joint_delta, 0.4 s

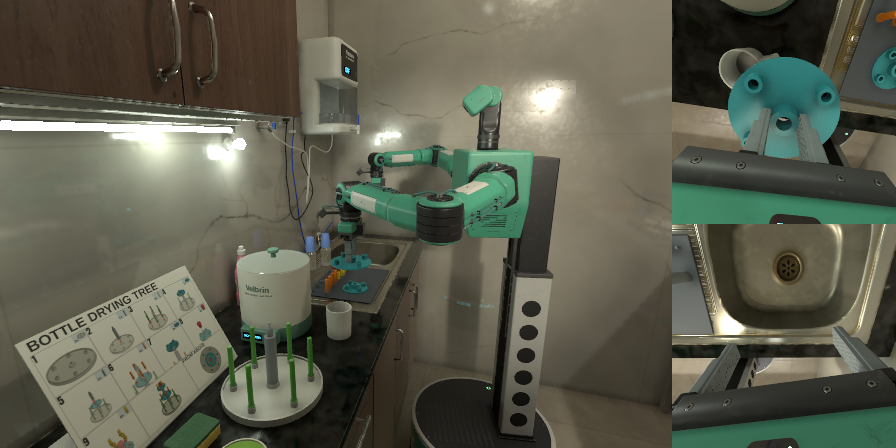R joints 125 79 -122 114 -83 89 -146, 476 -450 289, 0 1 -100, -1 -100 -1, 110. L joints 81 61 -81 115 87 -92 43, 518 304 234, 0 0 -100, -18 -98 0, 31. Torso joints 756. Base. Camera 381 1402 609, 16 -96 -23, -99 -16 -2

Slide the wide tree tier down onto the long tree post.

R501500501499501502500500 L531546529369523457325470 T498 B500500500
